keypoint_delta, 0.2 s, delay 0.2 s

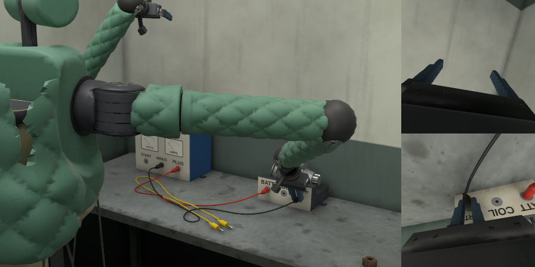R 350 810 1995, 28 87 42, -83 0 56, 16. L -170 193 2260, 32 32 89, -94 0 34, 110. Base. Camera 867, 0 28 96, 100 0 0

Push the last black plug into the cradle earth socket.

R508501515489498510515498492 L500500500 B500500500
